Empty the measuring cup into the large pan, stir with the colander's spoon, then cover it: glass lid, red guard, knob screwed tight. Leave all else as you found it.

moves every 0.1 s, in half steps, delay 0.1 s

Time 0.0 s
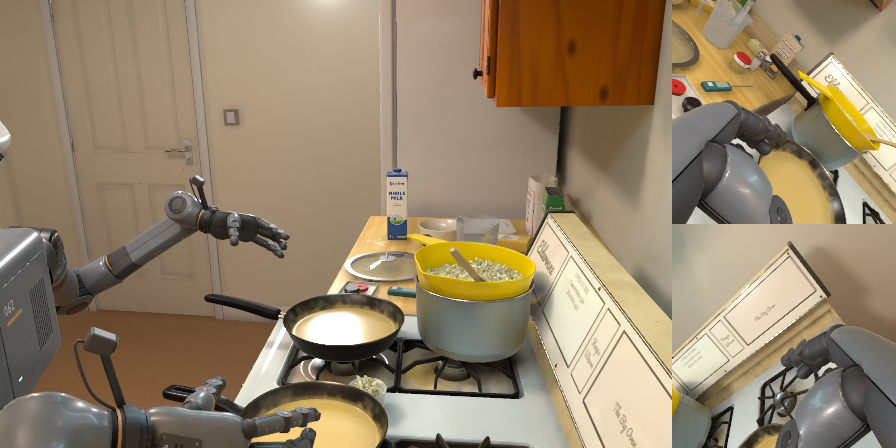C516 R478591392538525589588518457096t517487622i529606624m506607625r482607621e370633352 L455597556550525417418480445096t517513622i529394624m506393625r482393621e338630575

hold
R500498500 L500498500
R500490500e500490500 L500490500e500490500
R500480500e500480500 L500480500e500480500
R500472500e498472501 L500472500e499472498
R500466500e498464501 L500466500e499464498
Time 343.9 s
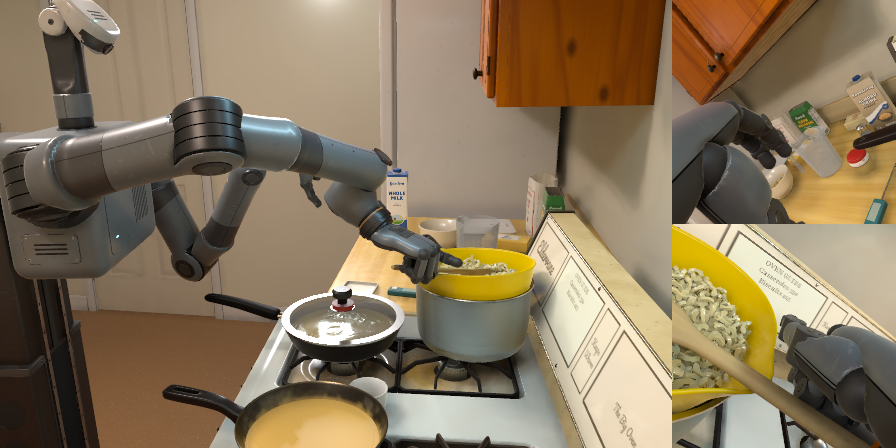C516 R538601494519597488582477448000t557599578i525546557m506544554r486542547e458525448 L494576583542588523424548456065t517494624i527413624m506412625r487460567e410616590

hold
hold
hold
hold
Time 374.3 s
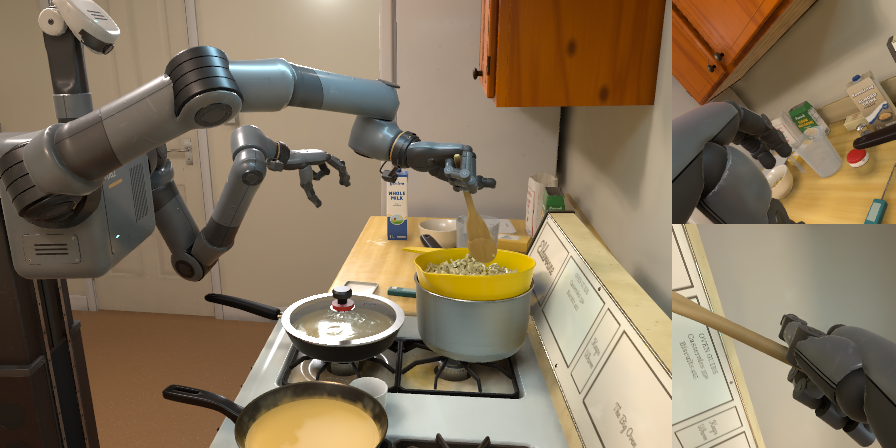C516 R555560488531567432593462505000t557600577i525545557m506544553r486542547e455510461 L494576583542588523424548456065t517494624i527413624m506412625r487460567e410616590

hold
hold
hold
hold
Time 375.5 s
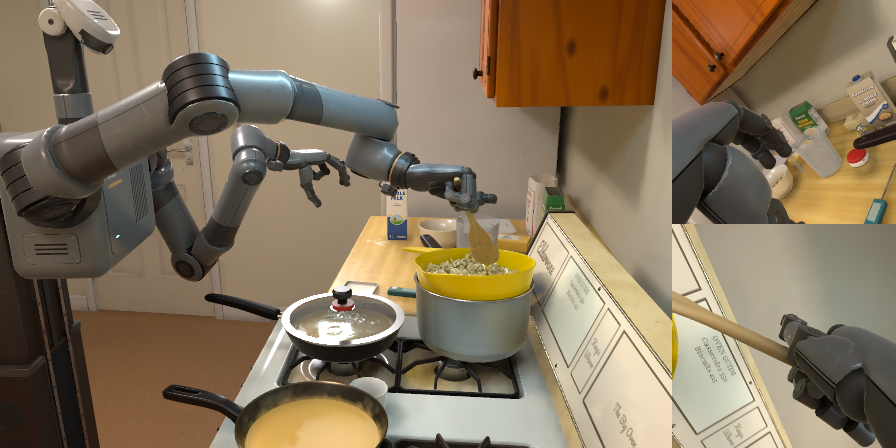C516 R556570485537574445589455500000t557600577i525545557m506543553r486542547e455512455 L494576583542588523424548456065t517494624i527413624m506412625r487460567e410616590

R502576472534496484500
R500564476528496486500
R500544484521498490500
R499528490513498494500
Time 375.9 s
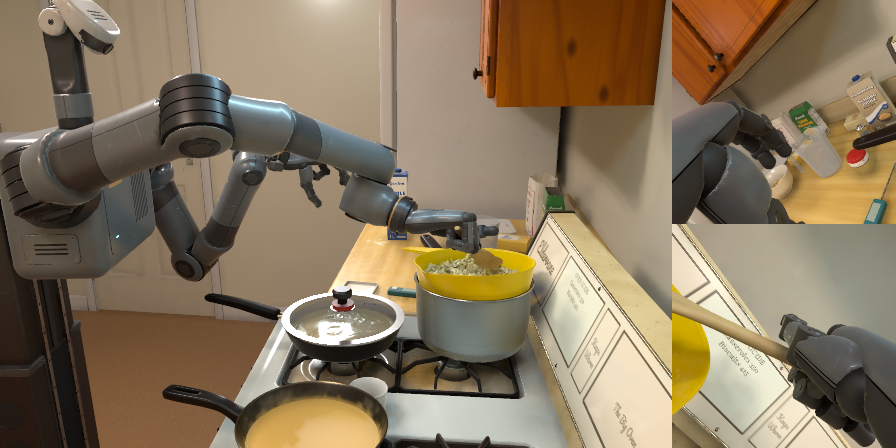C516 R557586479547580464584446491000t557600577i525545557m506544553r486542547e456518446 L494576582542588523424548456065t517494624i527413624m506412625r487460567e410616590

hold
R499502498503500500500
Ri500501500m500501501r500501502
hold
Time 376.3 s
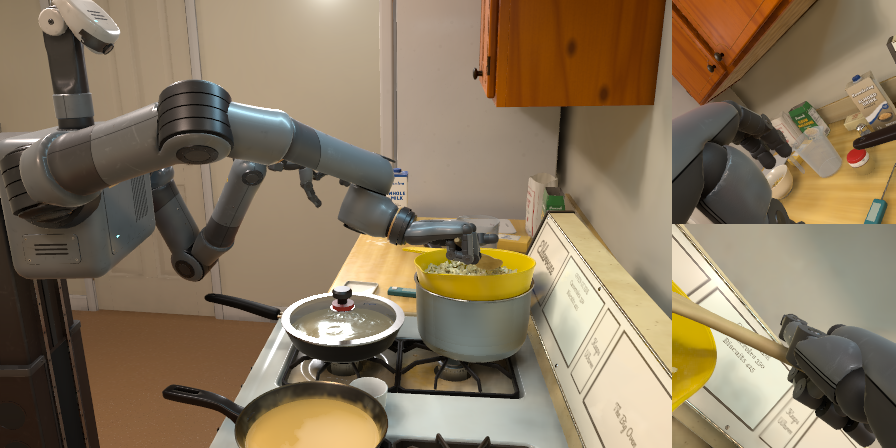C516 R557588479549581468583446489000t557600577i525545557m506543553r486542548e455520443 L494576583542588523424548456065t517494624i527413624m506412625r487460567e410616590

Ri500501499m500502500r500501498
hold
hold
hold
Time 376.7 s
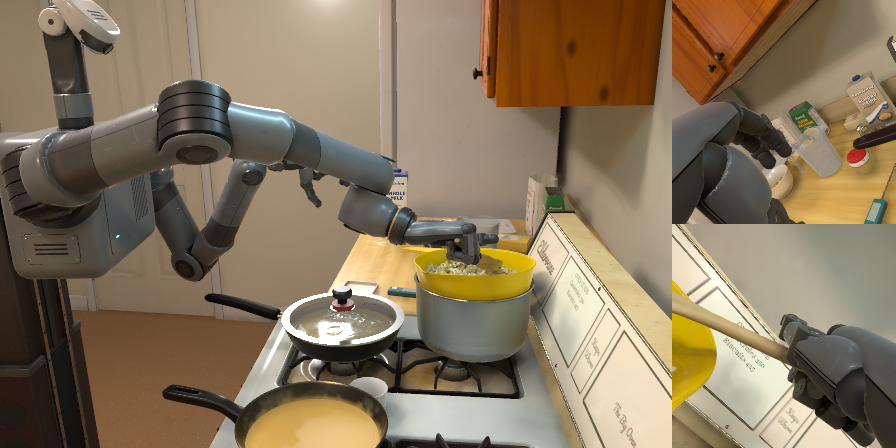C516 R557588479549581468583446489000t557600577i525544557m506543553r486541547e455520443 L494576583542588523424548456065t517494624i527413624m506412625r487460567e410616590

hold
hold
hold
hold
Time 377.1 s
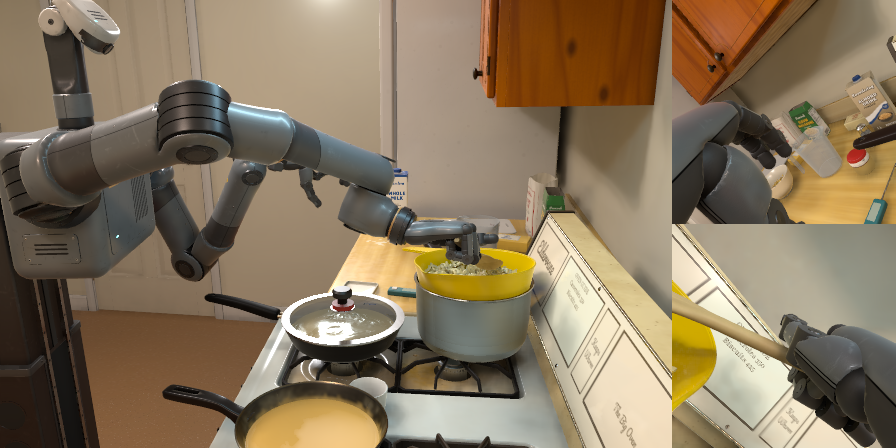C516 R557588479549581468583446489000t557600577i525544557m506543553r486541547e455520443 L494576583542588523424548456065t517494624i527413624m506412625r487460567e410616590

hold
hold
hold
hold
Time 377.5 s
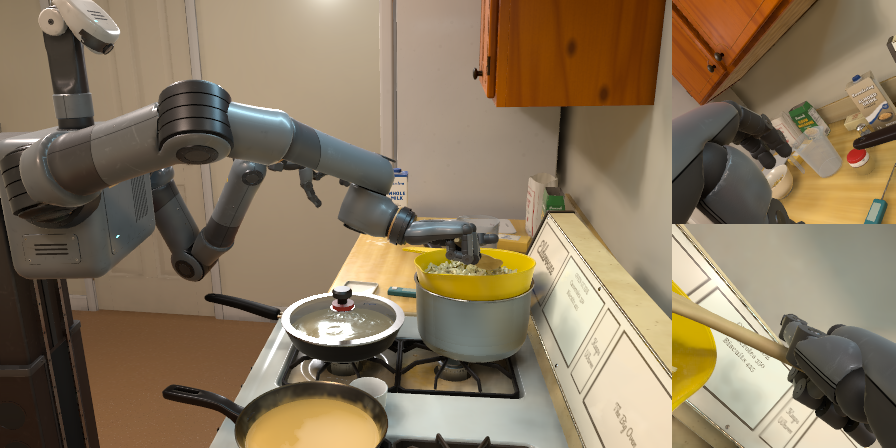C516 R557588479549581468583446489000t557600577i525544557m506543553r486541547e455520443 L494576583542588523424548456065t517494624i527413624m506412625r487460567e410616590

hold
hold
hold
hold
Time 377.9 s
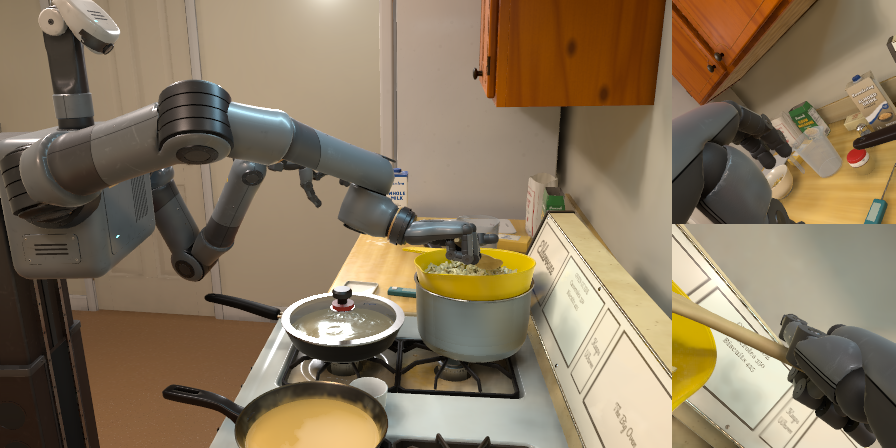C516 R557588479549581468583446489000t557600577i525544557m506543553r486541547e455520443 L494576583542588523424548456065t517494624i527413624m506412625r487460567e410616590

hold
hold
hold
hold
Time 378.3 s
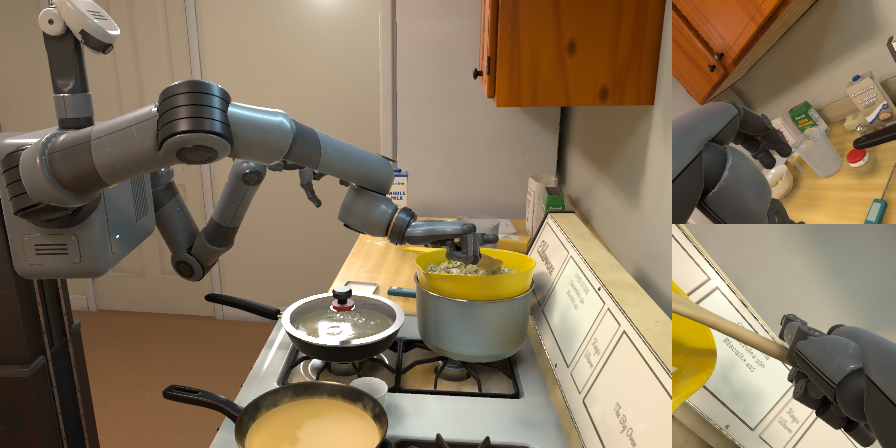C516 R557588479549581468583446489000t557600577i525544557m506543553r486541547e455520443 L494576583542588523424548456065t517494624i527413624m506412625r487460567e410616590

hold
hold
R500498500499500498500
R497488503493500498500
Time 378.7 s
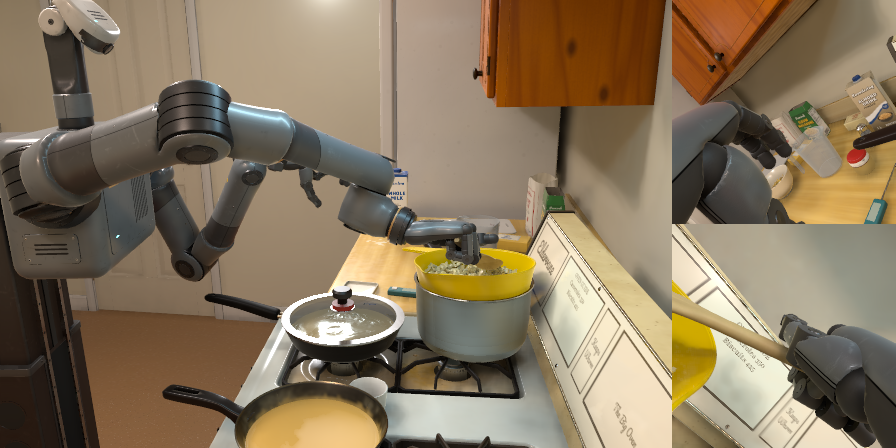C516 R557588479549581467583445489000t557600577i525544557m506543553r486541547e455520443 L494576583542588523424548456065t517494624i527413624m506412625r487460567e410616590

R491474508487500498500
R482452516476500497500
R476436521464500495500
R468422530455500494500i500501500m500501501r500501502
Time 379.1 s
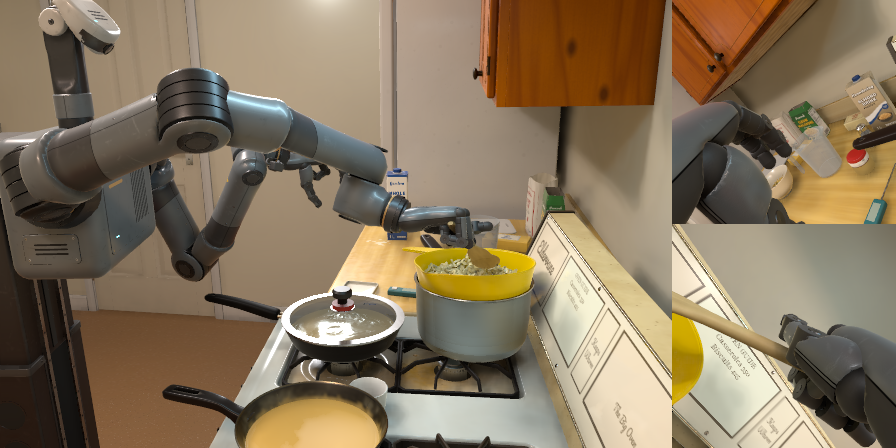C516 R555580480551574456582443497000t557600577i525544557m506543553r486541547e455516446 L494576582542588523424548456065t517494624i527413624m506412625r487460567e410616590

R463416537448502492500
R463420546445502492500m500501500r500501501
R462430554447500493500m500501500r500501501
R460440558447500493500i500502498m500502499r500501498
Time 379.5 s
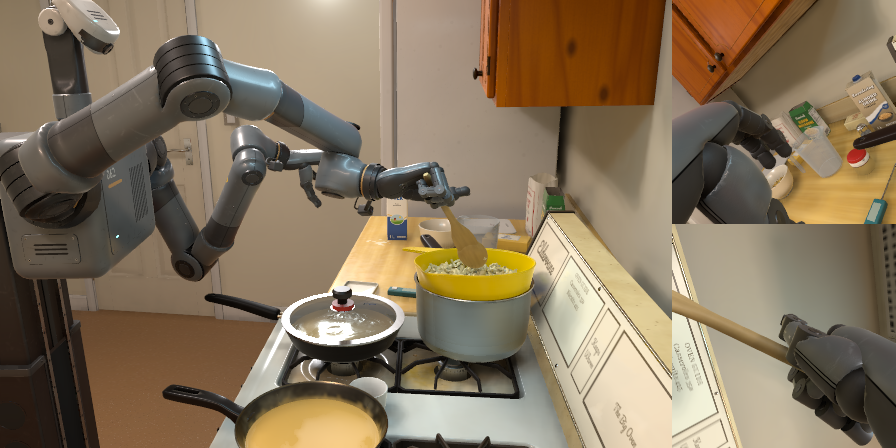C516 R547562489554549432579442520000t557600577i525544558m506543553r486542549e453506456 L494575583542588523424548456065t517494624i527413624m506412625r487460567e410616590

R459448562445500492500r500501497
R458460568445500492500i500501499
R461472571448502492500
R464482565454502492500
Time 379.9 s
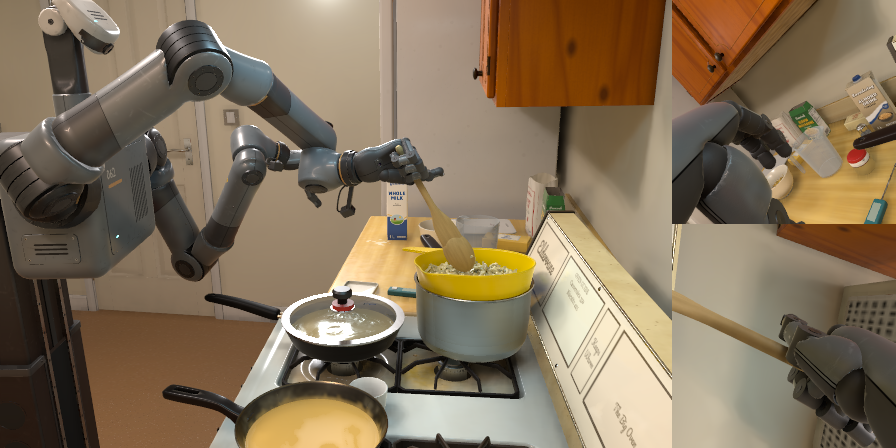C516 R537551503555515418576451542000t557600577i525545557m506543553r486542548e450501472 L494575583542588523424548456065t517494624i527413624m506412625r487460567e410616590

R469488556461500494500
R479494540470500496500
R486496523480500496500
R492498509
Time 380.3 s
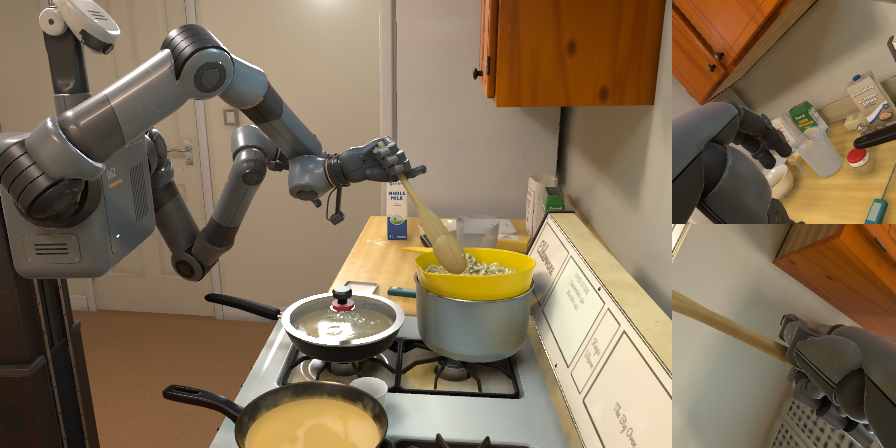C516 R532548514555490417575461554000t557600577i525544557m506543553r486542548e447501486 L494576583542588523424548456065t517494624i527413624m506412625r487460567e410616590

hold
R500500500500500500500
hold
hold
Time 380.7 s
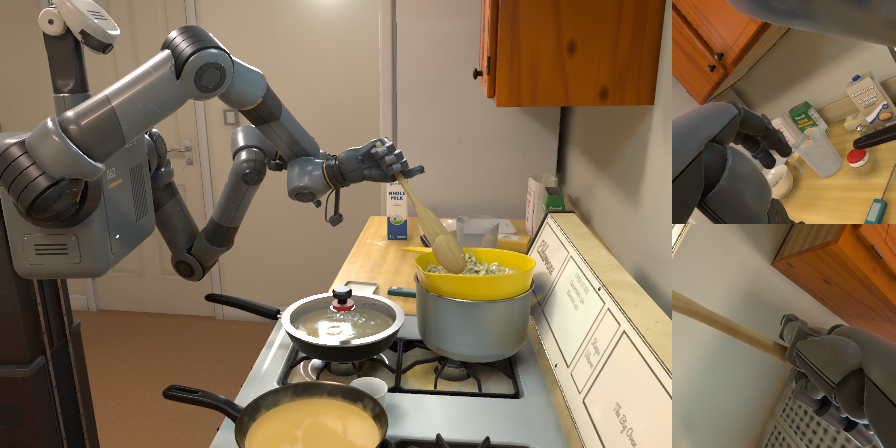C516 R531548515555488417575462555000t557600577i525544557m506543553r486542548e447502488 L494576583542588523424548456065t517494624i527413624m506412625r487460567e410616590

R500500500
hold
hold
hold
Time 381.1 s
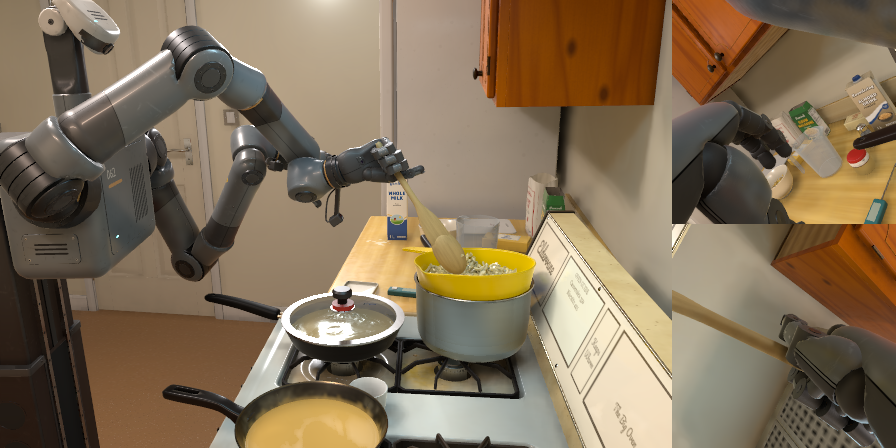C516 R531548515555488417575462555000t557600577i525544557m506543553r486542548e447502488 L494576583542588523424548456065t517494624i527413624m506412625r487460567e410616590

hold
hold
hold
hold
